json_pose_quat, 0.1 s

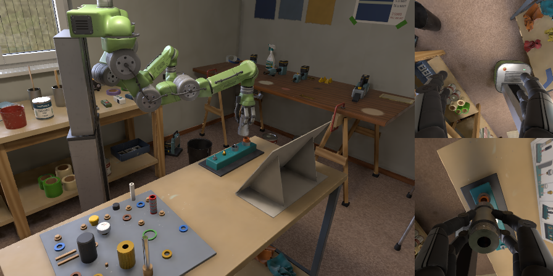R 628 -104 179, -1 0 -100, 17 -98 0, 26, tips 19 -20 146, 18 21 146, -18 20 146, -18 -20 146. L 346 401 167, 0 0 -100, 0 -100 0, 126, tips 18 74 147, 18 -74 147, -18 -74 147, -18 74 147. Base. Camera 97 -1373 751, 24 87 -44, 97 -25 2
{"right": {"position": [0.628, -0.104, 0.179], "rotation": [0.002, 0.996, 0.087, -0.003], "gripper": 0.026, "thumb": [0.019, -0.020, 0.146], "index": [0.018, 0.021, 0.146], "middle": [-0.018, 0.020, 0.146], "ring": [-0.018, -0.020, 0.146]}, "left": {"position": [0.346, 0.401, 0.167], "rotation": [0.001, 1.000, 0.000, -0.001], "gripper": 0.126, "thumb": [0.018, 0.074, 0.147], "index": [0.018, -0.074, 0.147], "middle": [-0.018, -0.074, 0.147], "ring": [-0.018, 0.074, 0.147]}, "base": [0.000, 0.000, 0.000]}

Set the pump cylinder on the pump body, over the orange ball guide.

{"right": {"position": [0.627, -0.104, 0.182], "gripper": 0.011, "thumb": [0.018, 0.002, 0.136], "index": [0.019, -0.010, 0.131], "middle": [-0.018, -0.011, 0.131], "ring": [-0.017, 0.010, 0.133]}, "left": {"rotation": [0.000, 1.000, 0.000, 0.000]}}
